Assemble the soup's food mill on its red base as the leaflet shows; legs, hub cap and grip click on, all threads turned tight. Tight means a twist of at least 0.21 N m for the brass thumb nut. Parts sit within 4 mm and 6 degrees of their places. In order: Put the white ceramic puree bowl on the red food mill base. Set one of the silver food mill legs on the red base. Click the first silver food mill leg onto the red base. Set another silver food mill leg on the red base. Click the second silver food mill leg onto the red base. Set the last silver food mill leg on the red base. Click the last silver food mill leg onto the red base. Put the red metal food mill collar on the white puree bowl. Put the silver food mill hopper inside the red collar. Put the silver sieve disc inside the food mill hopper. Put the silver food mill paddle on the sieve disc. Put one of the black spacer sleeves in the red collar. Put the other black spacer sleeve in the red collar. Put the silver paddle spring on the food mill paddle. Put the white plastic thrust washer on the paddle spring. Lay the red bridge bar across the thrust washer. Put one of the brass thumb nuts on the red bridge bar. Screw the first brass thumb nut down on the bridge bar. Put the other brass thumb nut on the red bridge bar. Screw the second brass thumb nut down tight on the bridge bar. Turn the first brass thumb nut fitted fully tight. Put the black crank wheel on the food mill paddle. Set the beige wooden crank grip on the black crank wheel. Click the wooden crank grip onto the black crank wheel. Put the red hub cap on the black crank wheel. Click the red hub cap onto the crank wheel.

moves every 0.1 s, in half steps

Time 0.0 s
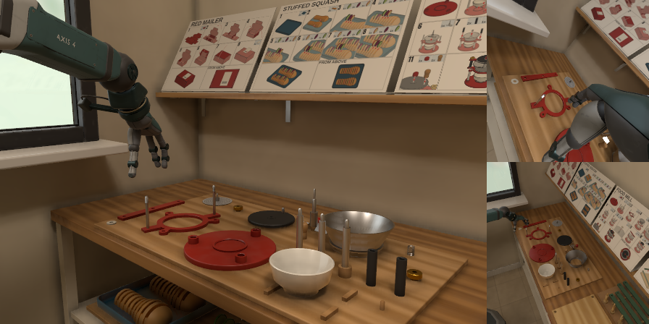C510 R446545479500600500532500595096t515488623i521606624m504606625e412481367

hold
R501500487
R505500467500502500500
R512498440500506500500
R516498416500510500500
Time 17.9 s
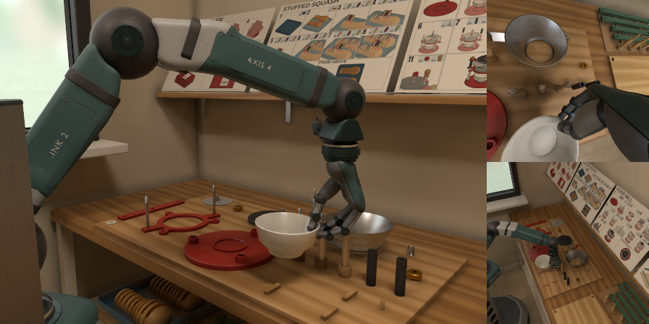C510 R532563433440580502580560498000t515538624i524553625m506553624e457484402

R407474576499476502500m500493496
R411486584499472502500
R418498592499472502500
R433514602500472500500
R450530609500472500500
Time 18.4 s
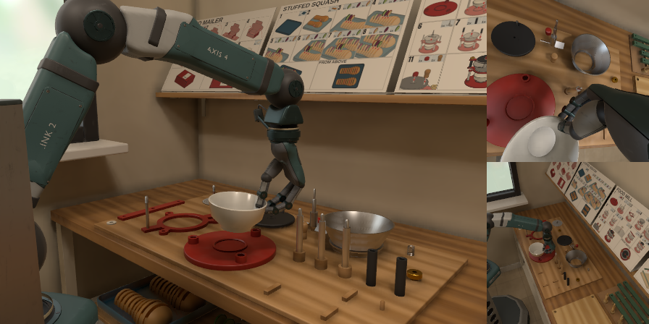C510 R511560453441580489579560515000t515538624i524553625m507553624e446480407

R473542606499476502500
R491546594499482502500
R499540569500488500500
R502528546500492500500
R501514522
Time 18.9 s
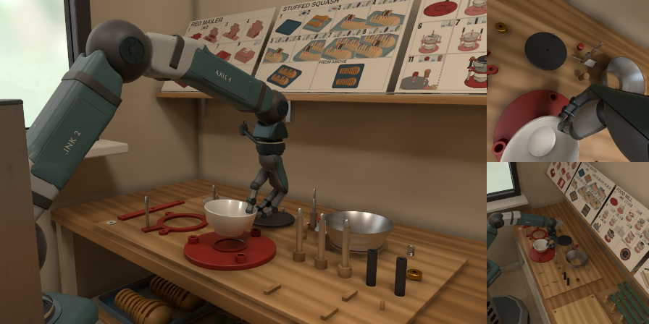C510 R506570477444580477574560530000t515538624i524553625m507553624e451487420

hold
R500500500
hold
hold
R497500501503494499500
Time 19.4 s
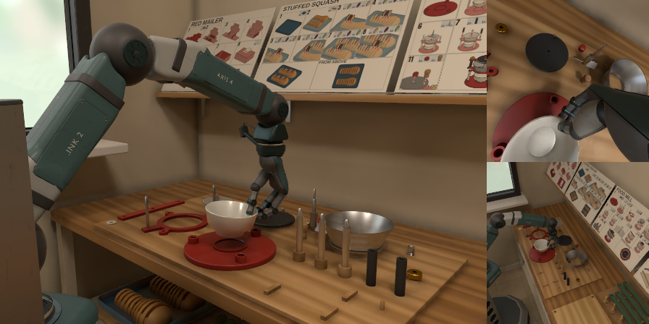C510 R506571478444580477574560530000t515538624i524553625m507553624e452488421

R496502505503490497500
R495502507504488495500t503513495m499492496
R495502507504488495500
R496502505504488495500
R496504505503488497500
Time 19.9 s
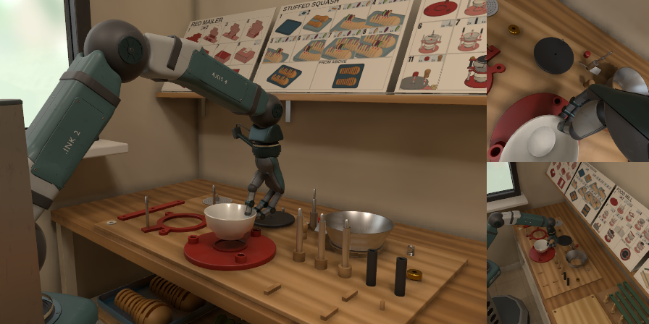C510 R505572480450583475573556540000t515538624i524553625m506553624e450486420

R498506504501492498500
R499508502
R500508500
R500508500
R500510500
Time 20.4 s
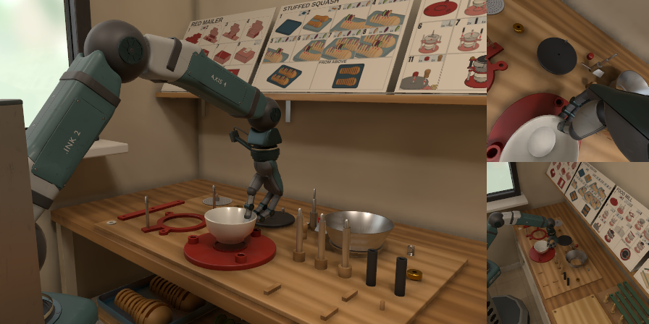C510 R505574480452584473572555543000t516538624i524553625m506553624e450487420

R500514500
R498516499
R500514500
R500508500
hold
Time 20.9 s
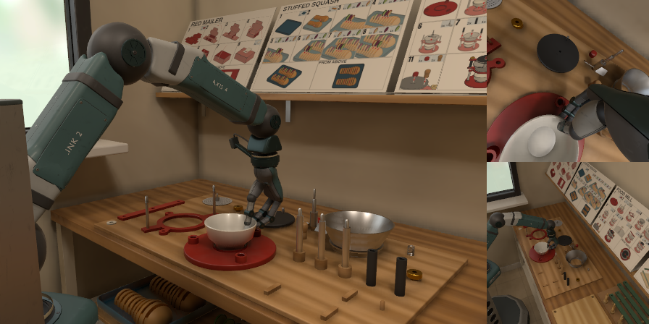C510 R505578480452584473572555543000t516538624i524553625m506553624e451487421

hold
hold
R500500500500500500500t501510497i499496498m499494497
Rt500503499i500499499m500498499
Rt500499500i500501500m500501500
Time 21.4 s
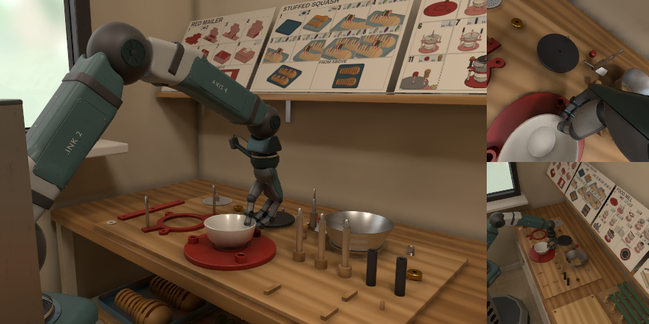C510 R505578480452584474572555543001t516537624i524554625m506553624e451487421

Rt500497500i500503500m500504500
Rt500495500i500505500m500506500
Rt500490500i500511500m500511501
Rt500493500
Rm500506501
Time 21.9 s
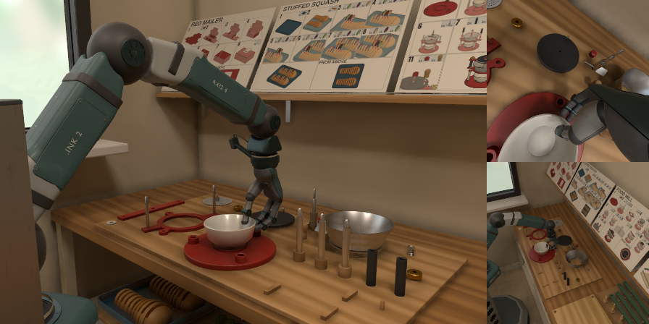C510 R505578480452584473572555543020t515528624i524564625m506563625e451487421

hold
Rm500501500
R500496500
R502480501
R504462500t500499500i500501500m500502500
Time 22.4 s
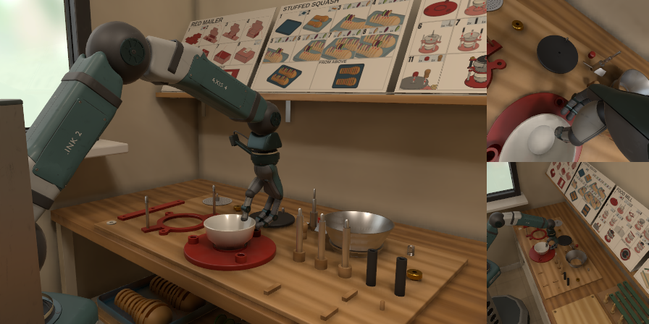C510 R505575480452584473572555543023t516527624i524566625m506565625e450487421

R507448499503500497500
R512444492505500493500
R532446470515500480500
R552450448525500465500
R565448434531500452500
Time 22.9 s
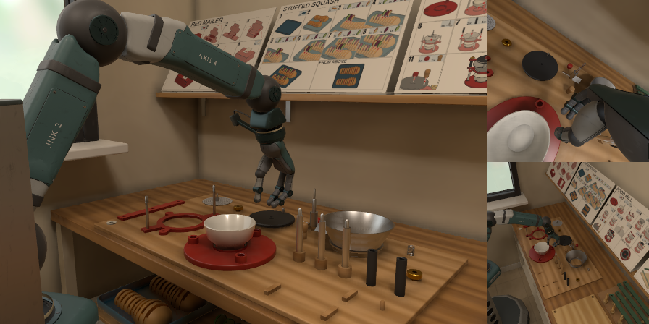C510 R515561473469594487580533549025t516527624i524567625m506567625e444480411

R571450430531502446500
R564462436525502450500
R553476446518502458500
R536500465510502472500
R519520480504500484500
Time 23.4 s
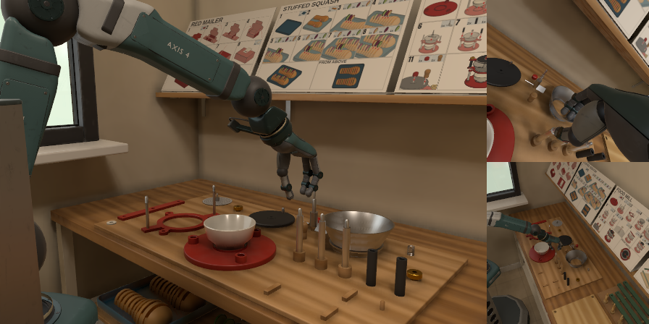C510 R529555460506600505586492550025t516527624i524567625m506567625e432474398

R508518490
hold
hold
hold
R503516499
R503532499
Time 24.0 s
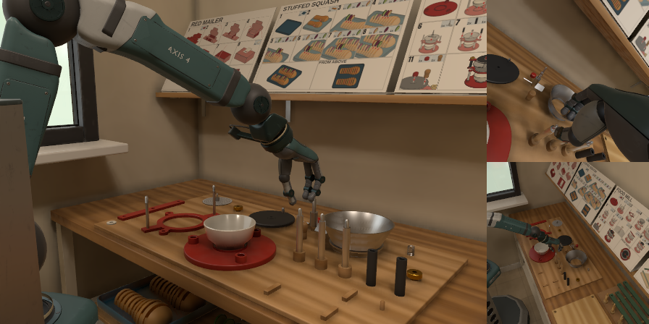C510 R530557460508600505586491550025t516527624i524567625m506567625e433474398

R500546500
R498550499
R500542500500500500500
R500530500
R500514500
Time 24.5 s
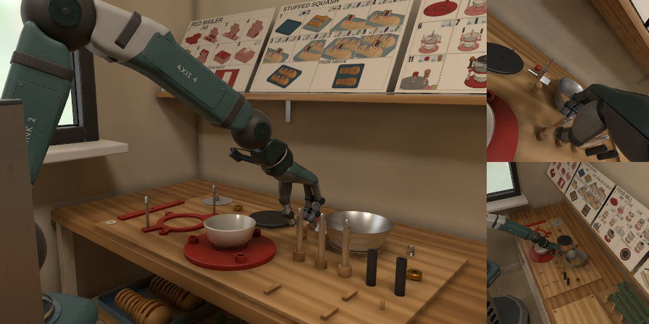C510 R530569460508600504586491550025t516527624i524567625m506567625e437476401

hold
hold
Rt500504500i500496500m500496500
hold
Rm500496500
Rt499503500i500496500m500496500
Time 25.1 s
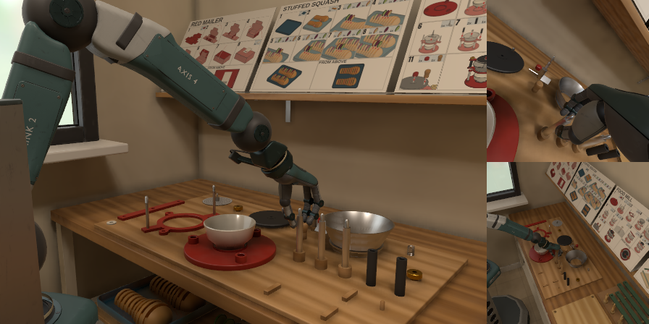C510 R530570460508600504586491550018t516530624i524563625m506563625e437476401

Rt499503500m500496500
Rt500503500i500496500m500496500
Rt500503500i500496500m500495500
Rt500503500i500496500m500495500
Rt500503500i499496500m500495500
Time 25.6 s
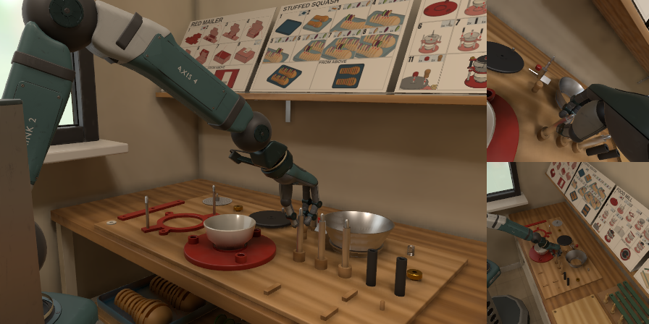C510 R530570460508600504586491550009t515534624i524558625m506557625e437476401

Rt500499500i499495500m500501500
Rt500503499i499499500m500499499
Rt501509497i499498499m500496498
Rt501513496i499497498m500494498
Rt501511497
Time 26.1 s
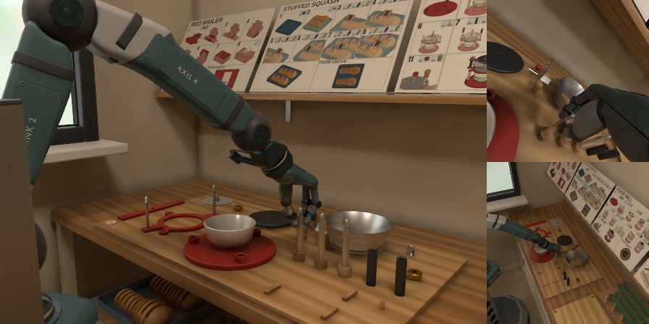C510 R530570460508600504586491550006t515535624i524557625m507556625e437476401

Ri499495498
hold
Rt501510497
Rt501511497
Rm499494497
R500492500i499494498
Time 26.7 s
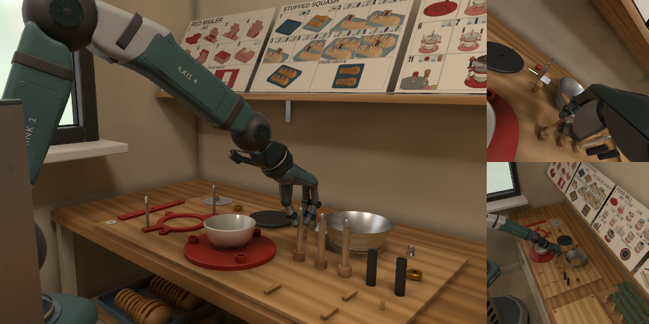C510 R530570460508600504586491550006t515535624i524557625m507556625e437476401

R500478500t501511496
R500466500t501512496
R500460500
R495462507500498500500
R485468520500494500500
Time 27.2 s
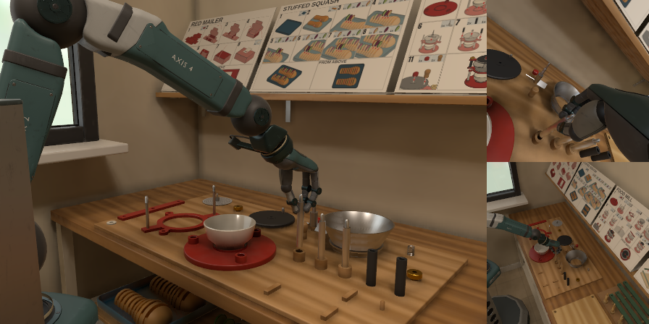C510 R530561460508600505586491551005t515536624i524557625m506555625e434475399

R471476538500490500500
R454486559500484500500
R442492576500480500500
R434494585499478502500
R435498583499478502500t500513496i498493498m500493497
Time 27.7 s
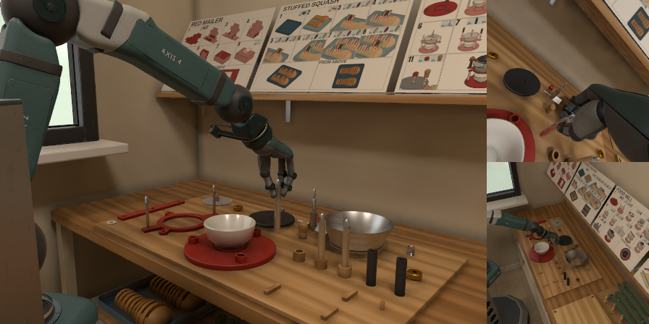C510 R517557476507600505577492563005t515536624i524557625m506555625e431474400

R442504576502482501500
R456512558502486501500t500514495i499492497
R473522534
R487522516500496500500
R493512506
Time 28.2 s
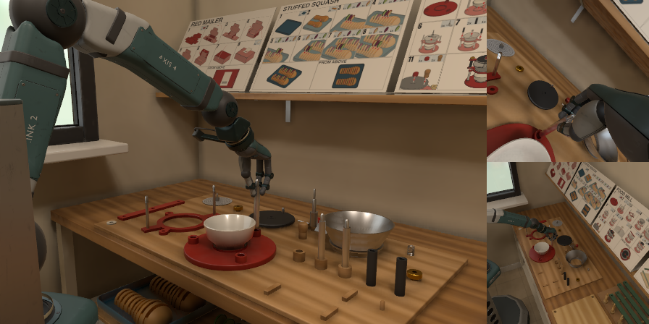C510 R508561488506600506569492572005t515536624i525556625m507555625e431475404

hold
hold
hold
R500502500
R501506498
R501512498
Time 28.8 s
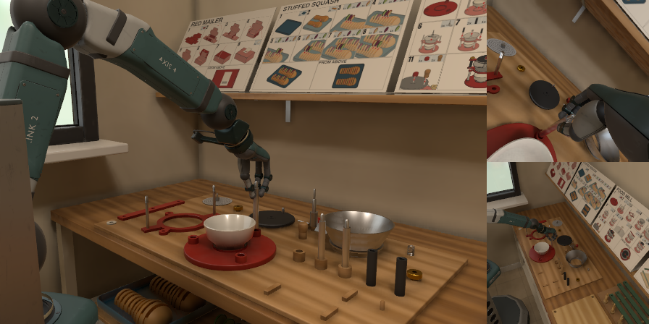C510 R508562489506600506569492572005t515536624i525556625m507555625e431475405

R500516500
R500518500
R498516499
R498510499
hold
